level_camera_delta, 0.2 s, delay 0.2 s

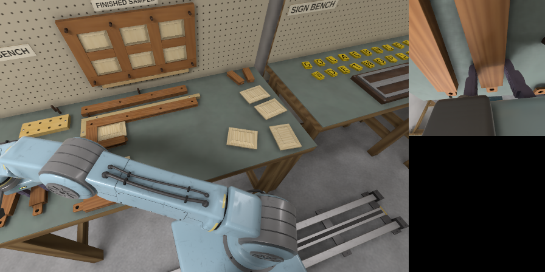R -556 619 229, 0 100 0, 92 0 39, 42. Base. Camera 635, 0 80 59, 100 0 0

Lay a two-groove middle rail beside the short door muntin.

R501487501500500500491
